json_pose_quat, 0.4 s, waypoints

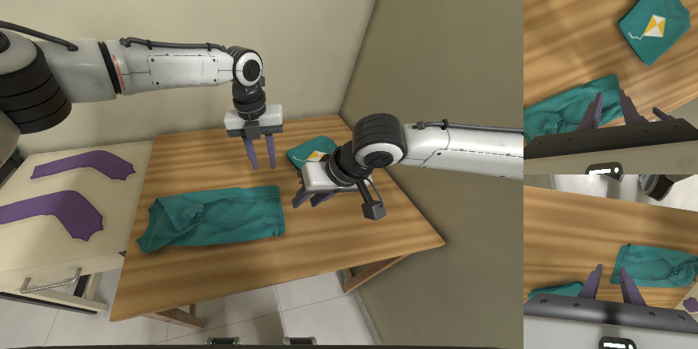R 427 -112 117, 23 20 -95, -17 97 17, 41. L 534 -6 146, -1 -17 -99, -8 -98 17, 39. Base. Head 0 49. Camera 148 0 542, 66 0 -75, 0 -100 0
{"right": {"position": [0.427, -0.112, 0.117], "rotation": [0.123, -0.074, 0.985, 0.093], "gripper": 0.041}, "left": {"position": [0.534, -0.006, 0.146], "rotation": [0.085, 0.996, -0.041, -0.003], "gripper": 0.039}, "base": [0.000, 0.000, 0.000], "head": [0.001, 0.851]}

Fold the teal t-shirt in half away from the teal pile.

{"right": {"position": [0.420, -0.082, 0.103], "rotation": [0.111, -0.067, 0.989, 0.066], "gripper": 0.044}, "left": {"position": [0.536, -0.026, 0.121], "rotation": [0.045, 0.999, -0.003, -0.012]}}
